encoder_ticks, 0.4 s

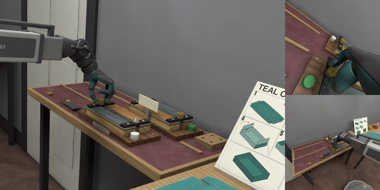R joints -29 83 70 -19 -51 32, 632 287 76, -2 -1 -100, 100 8 -2, 31, tips 15 24 122, 24 71 123, 7 70 123, -9 31 78, -18 32 70. Torso joints 665. Base. Camera 200 -1090 527, 39 88 -28, 92 -38 9
1718,2993,70,1837,1463,2408,31,15,24,122,24,71,123,7,70,123,-9,31,78,-18,32,70,665,0,0,2048

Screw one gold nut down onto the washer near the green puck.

1827,2995,86,2328,1432,1554,31,15,24,122,24,71,123,7,70,123,-9,31,77,-18,32,70,665,0,0,2048
